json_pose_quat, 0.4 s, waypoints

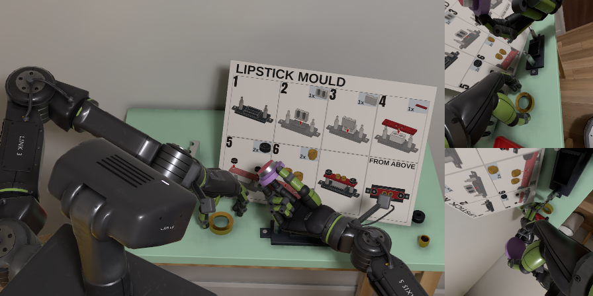R 431 -72 201, 4 82 58, 25 55 -80, 50, tips 15 13 125, 24 78 125, 6 78 125, -10 43 56, -22 42 51. L 422 30 33, 0 0 -100, -86 50 1, 62, tips 15 -8 124, 24 -85 125, 6 -86 125, -10 -40 66, -21 -39 59. Base. Camera -402 -402 1152, 63 33 -70, 48 -88 2
{"right": {"position": [0.431, -0.072, 0.201], "rotation": [0.879, -0.459, -0.041, -0.119], "gripper": 0.050, "thumb": [0.015, 0.013, 0.125], "index": [0.024, 0.078, 0.125], "middle": [0.006, 0.078, 0.125], "ring": [-0.010, 0.043, 0.056], "little": [-0.022, 0.042, 0.051]}, "left": {"position": [0.422, 0.030, 0.033], "rotation": [0.000, 0.499, -0.867, -0.003], "gripper": 0.062, "thumb": [0.015, -0.008, 0.124], "index": [0.024, -0.085, 0.125], "middle": [0.006, -0.086, 0.125], "ring": [-0.010, -0.040, 0.066], "little": [-0.021, -0.039, 0.059]}, "base": [0.000, 0.000, 0.000]}

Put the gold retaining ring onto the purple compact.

{"right": {"gripper": 0.035, "thumb": [0.019, 0.060, 0.109], "index": [0.021, 0.054, 0.119], "middle": [0.006, 0.055, 0.118], "ring": [-0.010, 0.043, 0.055], "little": [-0.022, 0.041, 0.051]}, "left": {"position": [0.422, 0.030, 0.017], "rotation": [0.000, 0.496, -0.868, -0.004], "index": [0.024, -0.086, 0.125], "middle": [0.006, -0.085, 0.126], "little": [-0.022, -0.039, 0.060]}}
